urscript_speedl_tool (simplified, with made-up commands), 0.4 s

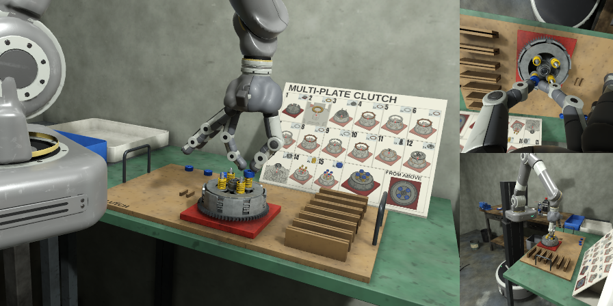R 55 228 820, 0 100 0, -94 0 34, 5, tips 0 -16 176, 30 124 157, 0 13 178, -30 125 157. Camera 360, 2 25 97, 100 -7 0

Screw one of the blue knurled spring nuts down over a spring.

speedl(in_tool([0.007, -0.001, 0.006, 0.00, 0.00, -1.52]), a=5)
rq_move(246)
set_thumb([0.000, 0.000, 0.000])
set_index([0.000, 0.000, 0.000])
set_middle([0.000, 0.000, 0.000])
set_ring([0.000, 0.000, 0.000])
